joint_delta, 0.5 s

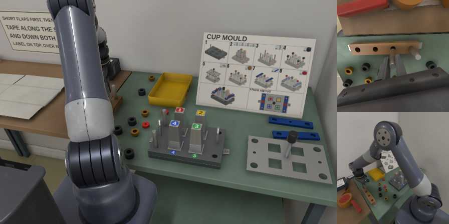R joints -25 41 79 0 60 100, 507 214 105, 0 0 -100, 97 26 0, 15. Torso joints 526. Base. Camera -297 -297 681, 76 24 -61, 27 -96 -5

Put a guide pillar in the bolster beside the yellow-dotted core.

R616425549500527384485
